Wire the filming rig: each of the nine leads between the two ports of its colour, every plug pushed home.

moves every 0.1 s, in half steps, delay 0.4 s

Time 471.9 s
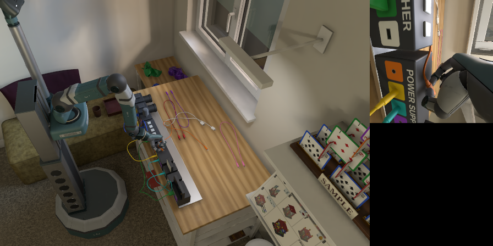C549 R481868518547571447575500566000t518535607i520555608m506545563e426741525

R458484492460466522500
R455488491460464522500
R454490490462464520500
R452494491465462520500t501507497
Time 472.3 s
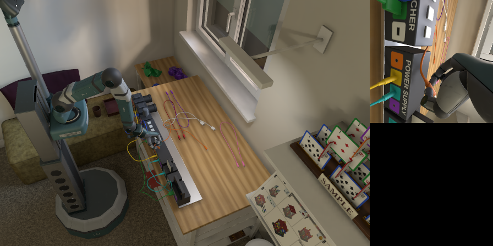C549 R475861516549564441565518574001t519534607i519555608m506545563e421732525

R450504491465460520500
R445516489466460522500t500506497
R443526489467458523500t500506497
R442532492469458522500
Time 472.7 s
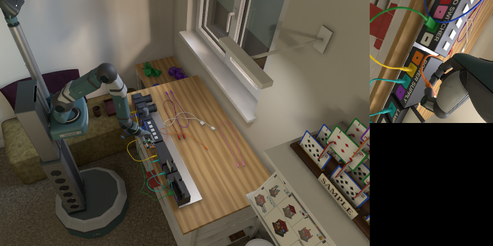C549 R465858515556555438539549578001t519534607i520555608m506545563e417725525

R447534494472458519500
R465538499478464517500
R487544506485472513500
R513548515492480507500
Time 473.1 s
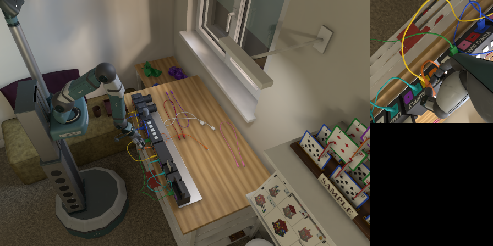C549 R454862513567550444505572570001t519534607i520555608m506545563e416724524

R531550520497488503500
R540544524498492501500
R538534522500494500500t500508496
R531520518500496500500t501509496i501492495
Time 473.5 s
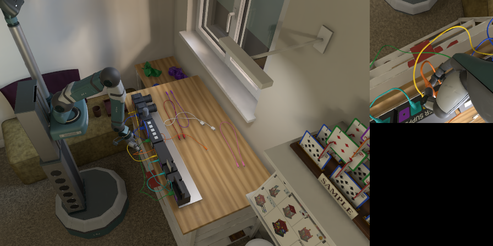C549 R448871514574550455481580557001t519534607i520555608m506545563e420731524

R521510511t500506497i500494496
R508504506
Ri501494497
hold
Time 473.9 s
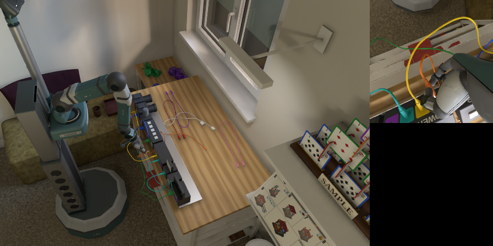C549 R456879519576550459477581555001t519534607i520555608m506545563e426740527

R501500502
R501500502501500502500
R505502503501502510500
R512504505504506520500
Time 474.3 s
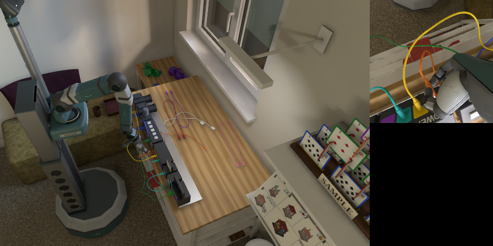C549 R458880520576550459477580555001t519534607i519555608m506545563e427741528

R519506507504508526500
R521506508504508526500
R517502507502506517500
R512500505
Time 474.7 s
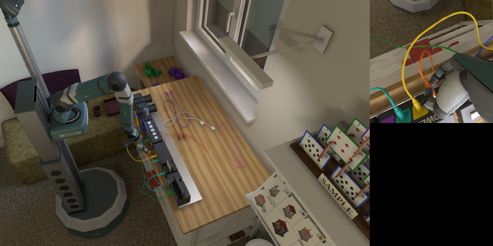C549 R459881520573554459473579556001t519534607i519555608m506545563e426740528

hold
R501500502
hold
hold
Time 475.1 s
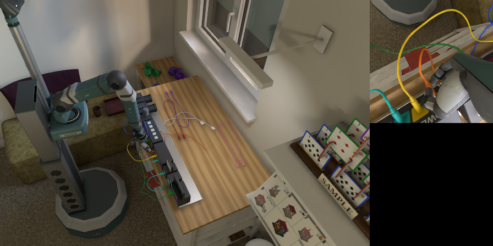C549 R462882521562565457465573559001t519534607i519555608m506545563e426739529

hold
R501500502
R504498502
R506498500
R507500502
R505500503500500500500
R505500503t500507497i501494496
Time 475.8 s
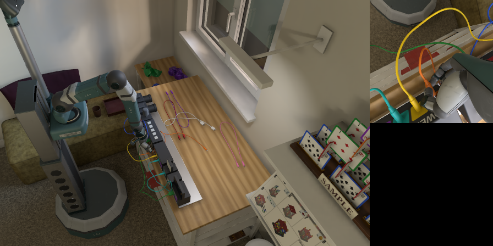C549 R463882522562565457465573559001t519534607i519555608m506545563e426739530

R508500503t500508496i501492495
R508500503t500509496
Rt500511495i502490494
R507500502t499512494
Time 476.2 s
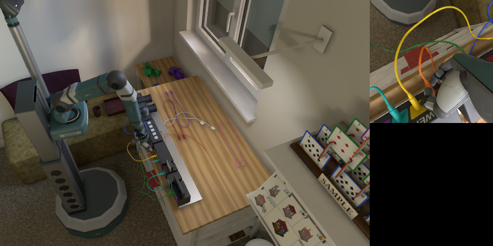C549 R463882522562565457465573559001t519534607i519555608m506545563e426739530

Rt499513493i502488493
hold
hold
R506498500
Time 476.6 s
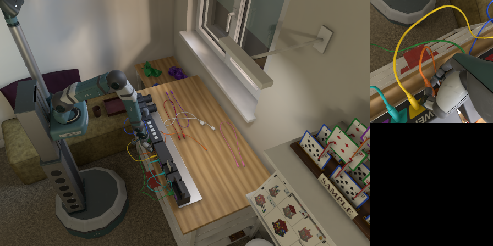C549 R464882523562565457465573559000t520535607i519555608m506545563e426740530

R507498499
hold
R508498501
hold
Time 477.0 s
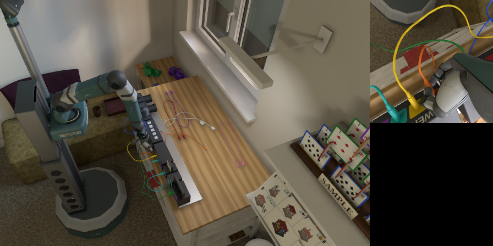C549 R464882523562565457465573559000t520535607i519555608m506545563e426740530

hold
hold
hold
hold
